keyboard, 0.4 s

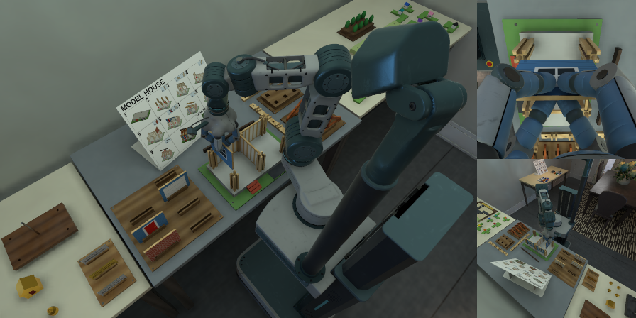R -58 773 593, 0 100 0, 8 0 100, 8, tips 0 -15 156, 15 0 156, 0 13 157, -13 0 156. Base. Camera 1819, 0 82 57, 100 0 0

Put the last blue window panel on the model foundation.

> d1 f16 w1 e1 j1 x8 index 1 -1 -1 middle 1 1 1 ring 0 -1 -1
